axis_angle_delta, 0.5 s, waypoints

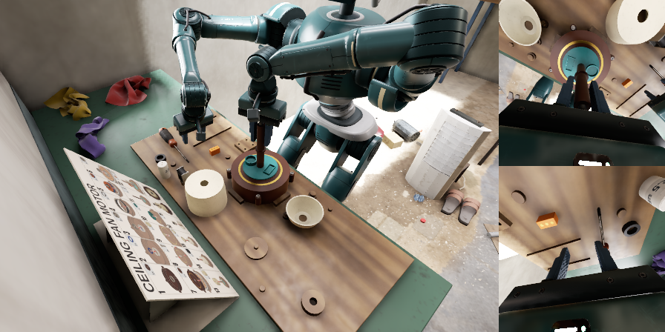R 459 -204 908, -5 -37 -93, 99 -14 0, 48. L 386 43 1010, 1 -2 -100, 34 -94 2, 30. Base. Camera 784 460 1485, -46 -54 -71, -75 66 -1

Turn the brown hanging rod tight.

right position: 0.0 0.0 0.0
left position: -0.1 -0.1 0.1; rotation: -0.01 0.01 1.00 62.3
base: 0.0 0.0 0.0
